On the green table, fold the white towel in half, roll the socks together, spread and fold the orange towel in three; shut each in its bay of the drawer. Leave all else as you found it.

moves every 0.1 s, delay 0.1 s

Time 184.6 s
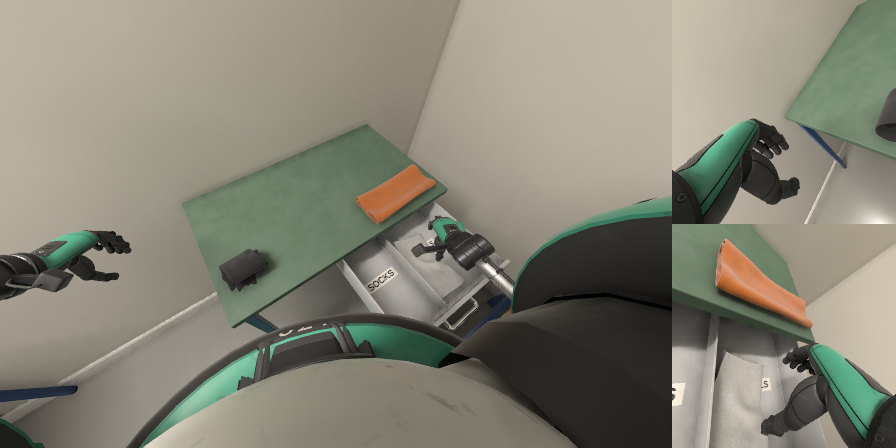C558 R582654328518598509501491600088t515495624i521598626m504599625r488599622l472598606e605585224 L385619296500600508507508401044t515483624i521424625m504423625r488423622l472421609e381519203 E486556

R477480516494486498500
R471474520493482497500
R471476520493482497500
R471476520493482497500
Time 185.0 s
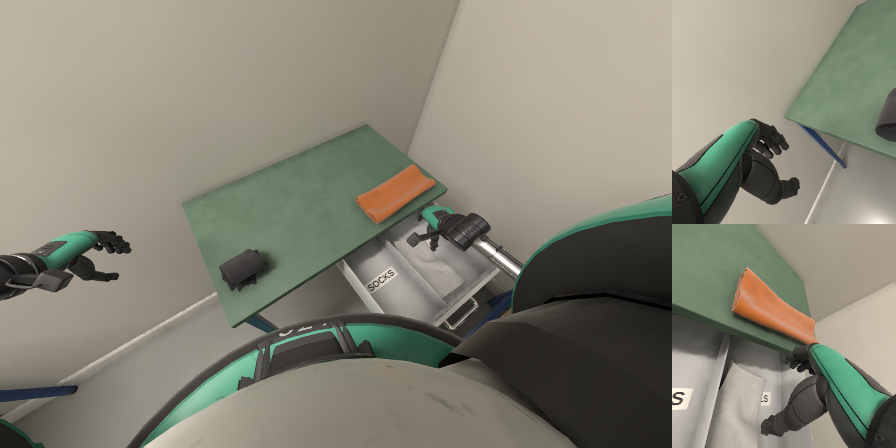C558 R573647334520598505482499598088t515495624i521598626m504599625r488599622l472598606e611583234 L385619296500600508507508401044t515483624i521424625m504423625r488423622l472421609e381519203 E486556

R472477519493481497500
R476480518494481498500
R480484517495481499500
R483488515496481500500
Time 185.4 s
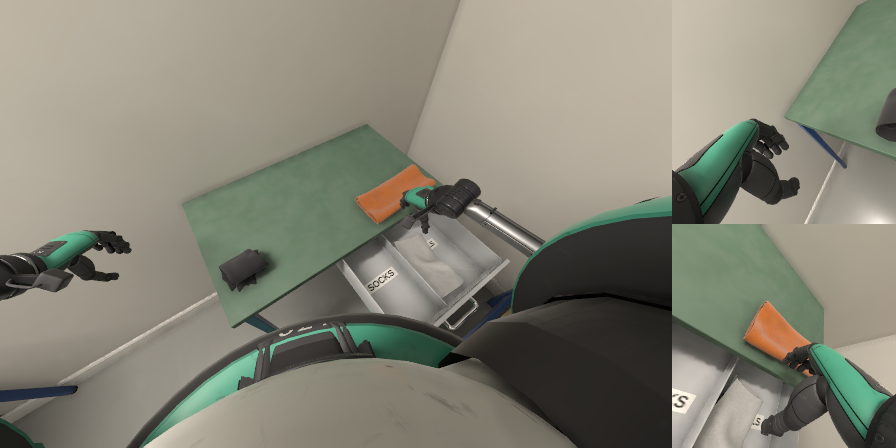C558 R563638341524597502457509590088t515495624i521598626m504599625r488599622l472598606e615579251 L385619296500600508507508401044t515483624i521424625m504423625r488423622l472421609e381519203 E486556

R486491514496481501500
R486492514496481501500
R486492515497480501500
R486493515497480501500
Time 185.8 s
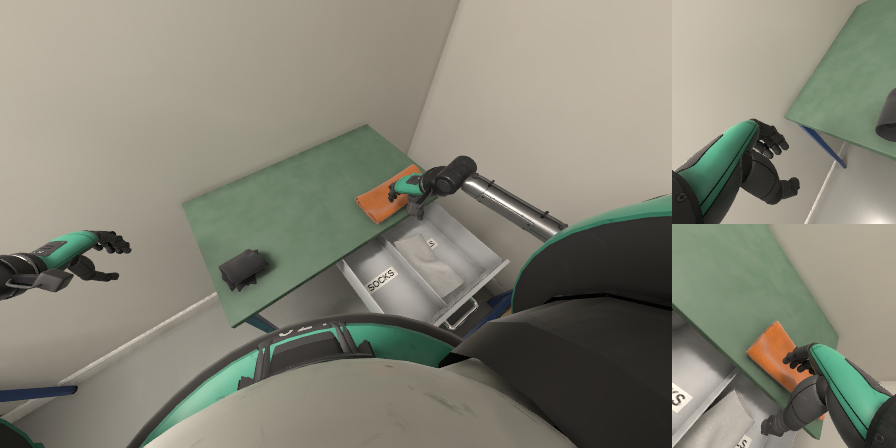C558 R557634347523597503434514574088t515495624i521598626m504599625r488599622l472598606e615576263 L385619296500600508507508401044t515483624i521424625m504423625r488423622l472421609e381519203 E486556

R487493515497481501500
R486493514497481501500
R486493514497481501500
R486493514496480501500
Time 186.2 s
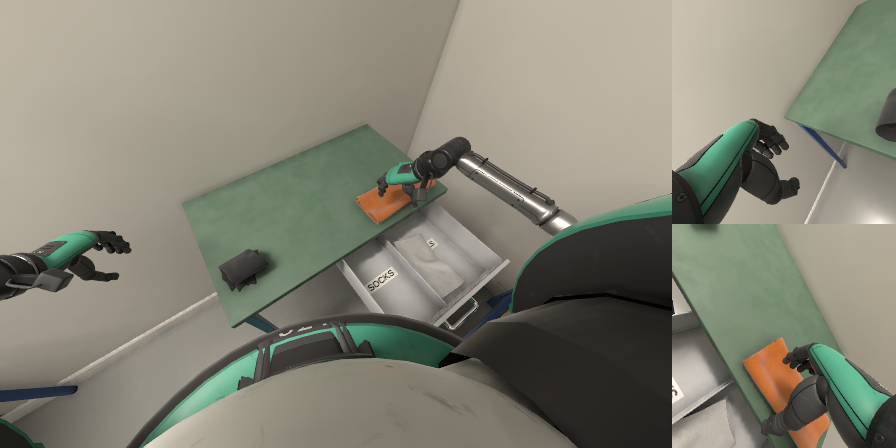C558 R551632353521598505416516552088t515495624i521598626m504599625r488599622l472598606e612576272 L385619296500600508507508401044t515483624i521424625m504423625r488423622l472421609e381519203 E486556

R487492515496480501500
R487493515497481501500
R487495514497481500500
R489498512497481500500
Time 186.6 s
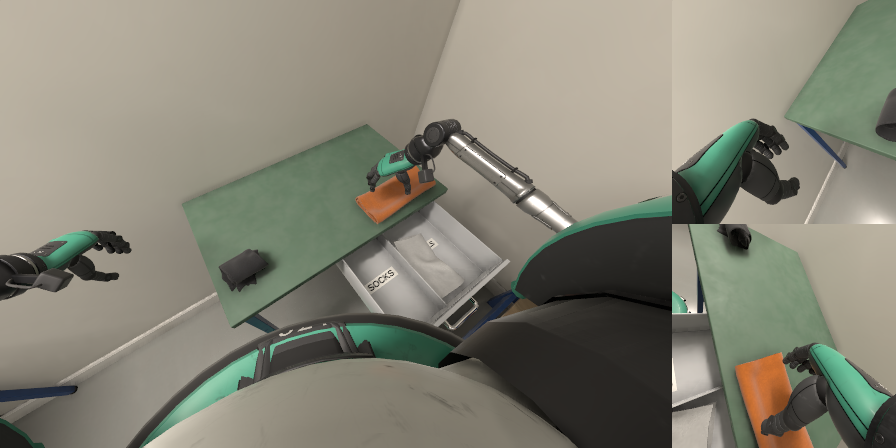C558 R545629360519598506405517525088t515495624i521598626m504599625r488599622l472598606e604577282 L385619296500600508507508401044t515483624i521424625m504423625r488423622l472421609e381519203 E486556

R492501510498481501500
R495506507499481503500
R498510505500481505500
R501514503501481505500
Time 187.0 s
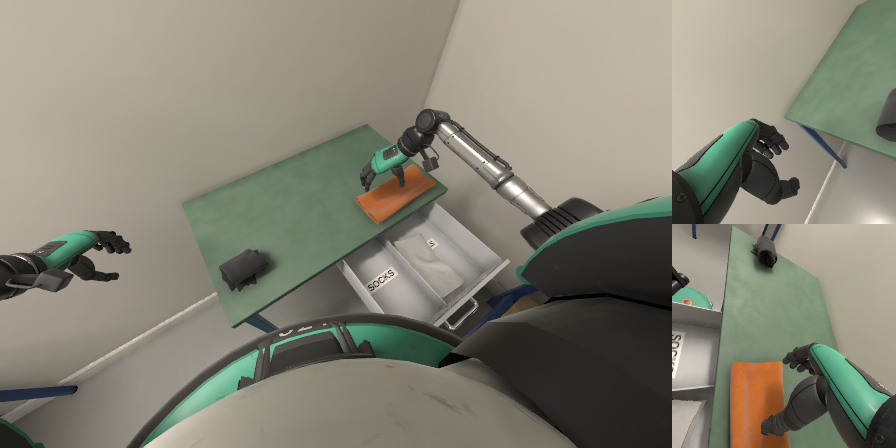C558 R542630364515599508401515498088t515495624i521598626m504599625r488599622l472598606e597577289 L385619296500600508507508401044t515483624i521424625m504423625r488423622l472421609e381519203 E486556

R503517502501481505500
R503519502501481505500
R503520502501481505500
R503520501501481505500
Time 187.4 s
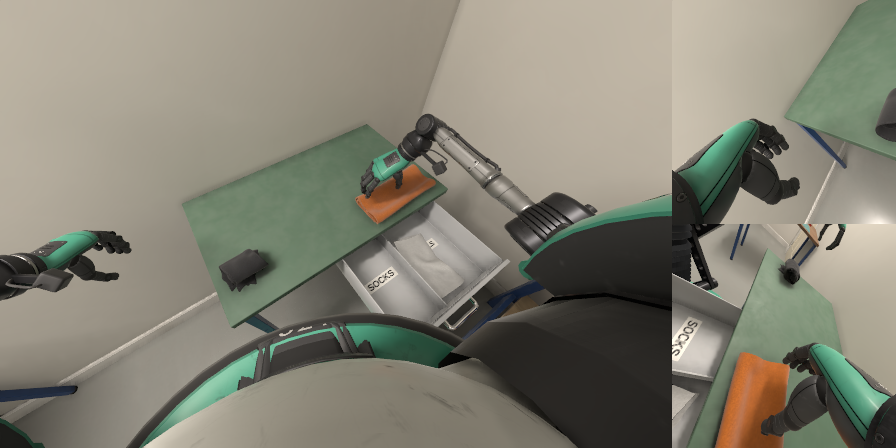C558 R543638365505599512405508471088t515495624i521598626m504599625r488599622l472598606e592578293 L385619296500600508507508401044t515483624i521424625m504423625r488423622l472421609e381519203 E486556

R504519501501481505500
R504519501501481506500
R503519501501482505500
R502512501501488503500
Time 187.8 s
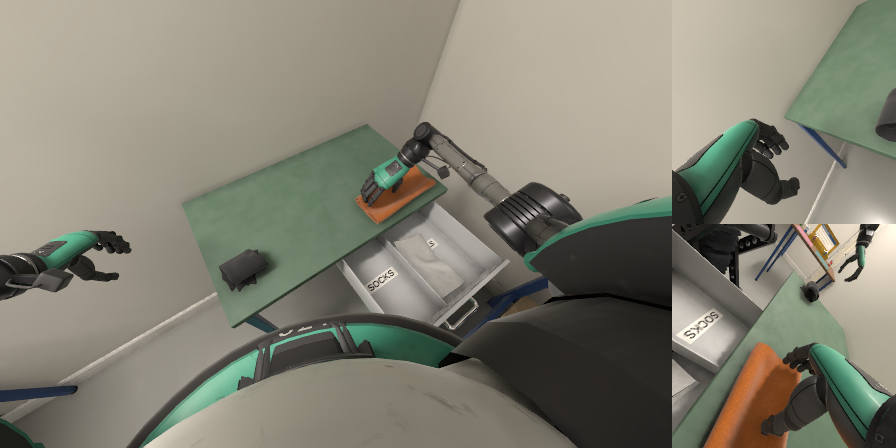C558 R544646365493599512416501446088t515495624i521598626m504599625r488599622l472598606e584577297 L385619296500600508507508401044t515483624i521424625m504423625r488423622l472421609e381519203 E486556

hold
hold
hold
hold
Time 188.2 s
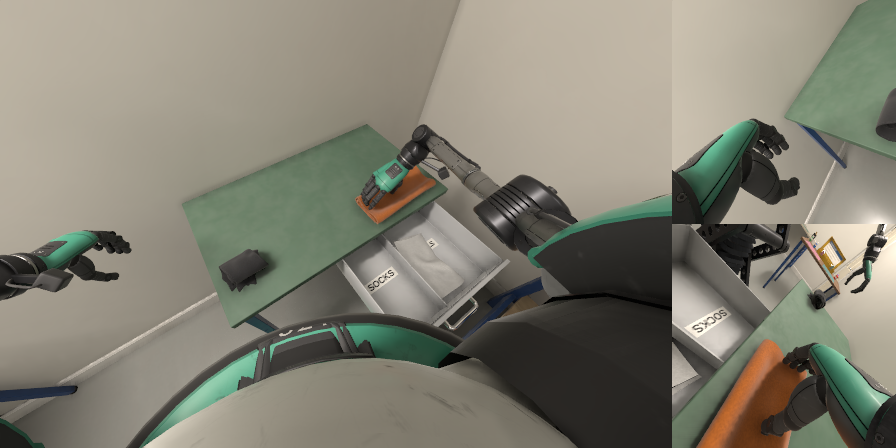C558 R544648366490599513420500440088t515495624i521598626m504599625r488599622l472598606e580576300 L385619296500600508507508401044t515483624i521424625m504423625r488423622l472421609e381519203 E486556

hold
R500504500
R500508500
R499510500
R500510500t500503500i500498500m500497500r500498500l500498501
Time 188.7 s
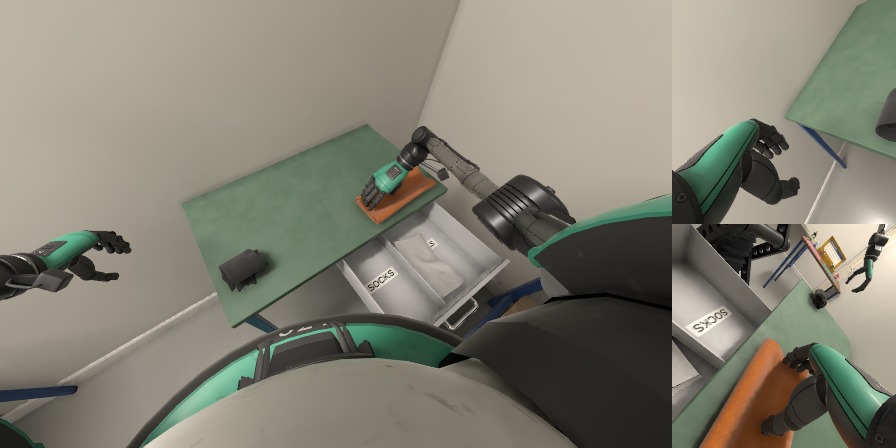C558 R544649366491599513420500440088t515495624i521598626m504599625r488599622l472598606e579576300 L385619296500600508507508401044t515483624i521424625m504423625r488423622l472421609e381519203 E486556

R500508500t500509500i500493500m500492500r500493500l500493503
Rt500513500i500489500m500488500r500489500l500489503
Rt500514500i500488500m500488500r500489500l500489502
Rt500514500i500487500m500488500r500489500l500489501
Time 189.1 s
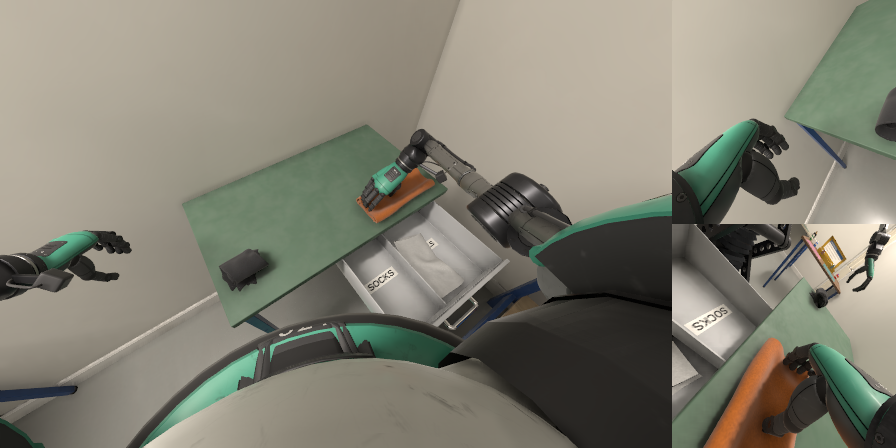C558 R544651366490599513420500440079t515499624i521594625m504593625r488593622l473591608e577576302 L385619296500600509507509401044t515483624i521424625m504423625r488423622l472421609e381519204 E486556

Rt501514500i500487500m500488500r500489500l500494500
Rt501505500i500497500m500499500r500495500l500499500
R502506499t502510500i500495500m500499500r500496500l500499500
Rt502515499i500492500m501497499r500497500l500498500
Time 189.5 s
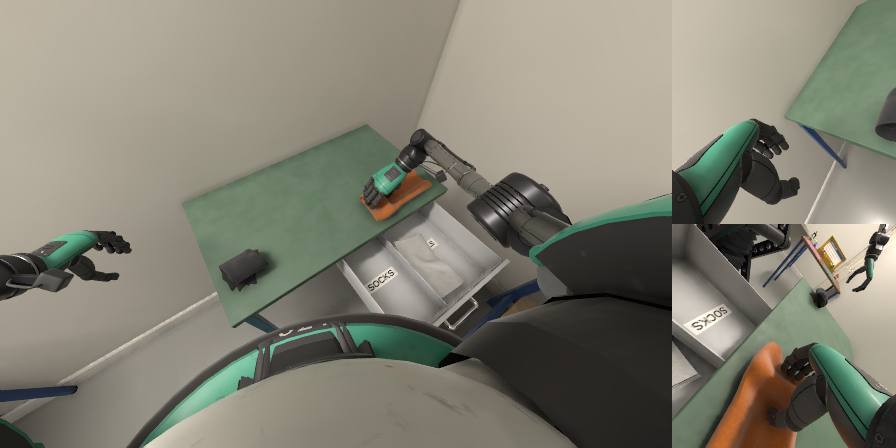C558 R544651366490599513420500440056t514511624i520583625m504581625r488580622l473581609e577576302 L385619296500600508507508401044t515483624i521424625m504423625r488423622l472421609e381519204 E486556

Rt502516499
Rt502514499i500490500m500495500r500497500l500497500
Rt502510498i501490499m500495500r500495500l500495500
Rt501508499i501490499m500495500r500494500l500495500
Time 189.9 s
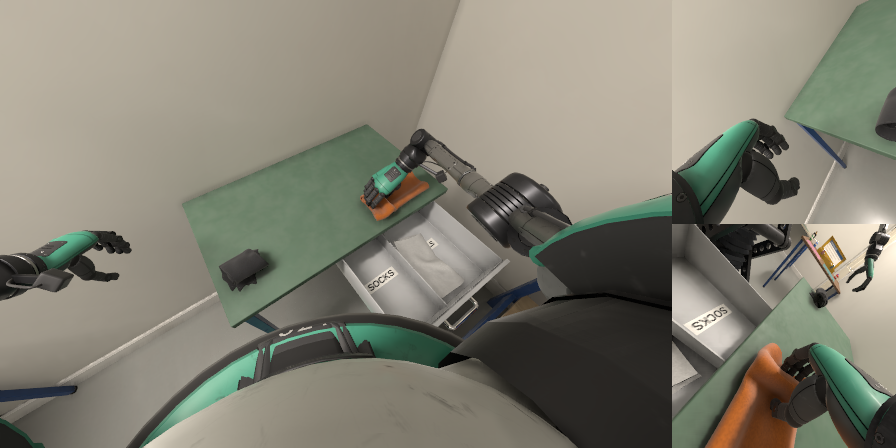C558 R544651366490599513420500440040t515523623i520579625m504578624r488578622l473579609e577576302 L385619296500600508507508401044t515483624i521424625m504423625r488423622l472421609e381519204 E486556

Rt501507499i501491499m500495500r500494500l500495500
Rt501507499i500493500m500496500r500495500l500496500
Ri500493500m500496500r500496499l500496500
Rt501507499i500493500m500497500r500496499l500496500
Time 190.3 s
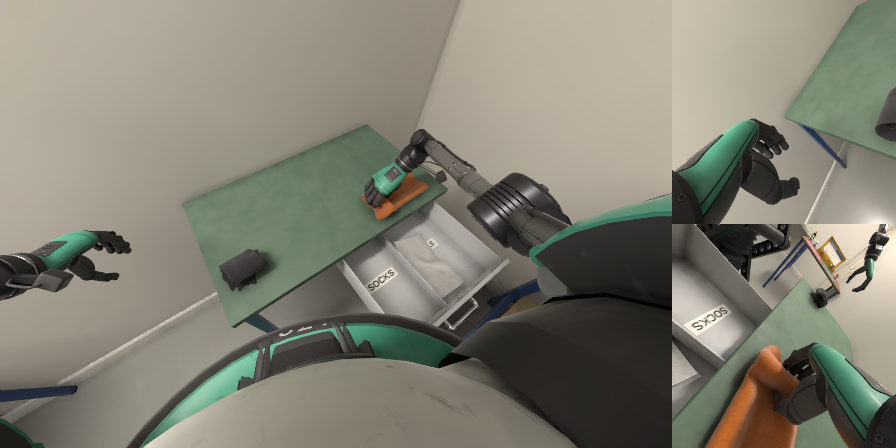C558 R544651366490599513420499440028t515529622i521572624m504572624r488571622l473573609e577576302 L385619296500600508507508401044t515483624i521424625m504423625r488423622l472421609e381519204 E486556

Ri500493499m500497500r500496500
R502495502t501507499i500493499m500497500l500497500
R505482503t501507499i500493499m500496500r500497500l500497500
R508471505t501507499i500493499r500497500
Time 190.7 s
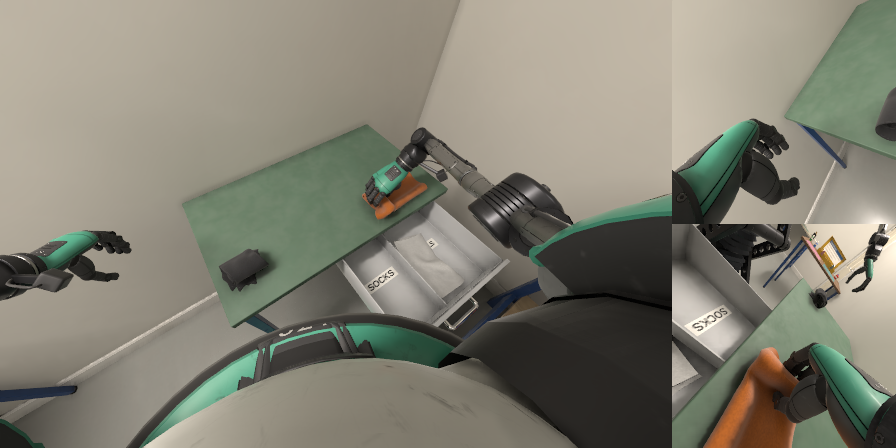C558 R544649366490599513420500440020t515532622i521568625m504569625r488567622l473569609e578576301 L385619296500600508507508401044t515483624i521424625m504423625r488423622l472421609e381519204 E486556

R509463505t501507498i500494499m500496499r500496500l500497500
R507467504t501507498i500494499m500496499r500496500l500497500
R503482502
hold
